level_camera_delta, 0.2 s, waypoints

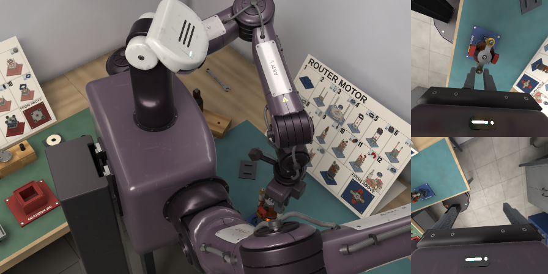R 387 811 319, 0 100 0, 39 0 -92, 110. L 188 1086 723, 0 100 0, 61 0 79, 18. Base. Camera 1269, 0 75 66, 100 0 0

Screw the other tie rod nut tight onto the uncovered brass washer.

R500500500500500500500 L500500500500495500482 B500500500
